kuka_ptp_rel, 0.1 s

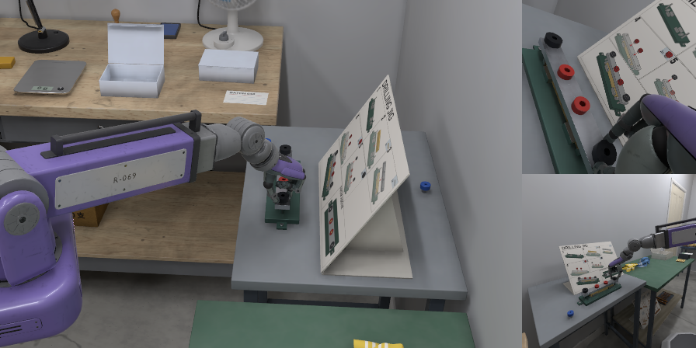R joints -23 80 28 -7 -44 14, 611 243 905, -1 1 -100, 97 24 -1, 4, tips 13 31 121, 17 67 122, 7 31 72, -8 28 66, -17 31 57. Torso joints 696. Base. Camera 188 -968 1844, 24 79 -57, 96 -29 1

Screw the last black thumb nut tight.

PTP_REL {A1 -0.58, A2 0.08, A3 1.4, A4 -2.37, A5 -1.24, A6 3.99}
GRIP(0.0)
SET_thumb({thumb_x 1.2, thumb_y 0.5, thumb_z -0.5})
SET_ring({ring_x 0.1, ring_y 0.2, ring_z -1.1})
